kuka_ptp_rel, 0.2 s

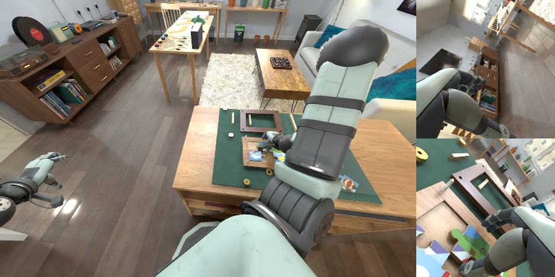R joints 149 36 -62 138 -37 40 -36, 286 -497 43, 9 -6 -99, 75 -65 11, 63, tips 12 1 105, 20 77 105, 5 77 105, -8 34 55. L joints 135 -10 -40 117 -59 34 -37, 558 261 161, 44 4 -90, -84 38 -39, 81, tips 13 10 103, 18 -89 104, 3 -89 105, -11 -90 102. Torso joints 675. Base. Head -34 52. Camera 116 -44 601, 51 -34 -79, -56 -83 0

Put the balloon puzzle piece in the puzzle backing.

R: PTP_REL {A1 -0.86, A2 -1.73, A3 1.89, A4 0.05, A5 1.78, A6 0.25, A7 2.99}
L: PTP_REL {A1 0.00, A2 -0.10, A3 0.04, A4 -0.03, A5 0.10, A6 0.01, A7 0.14}
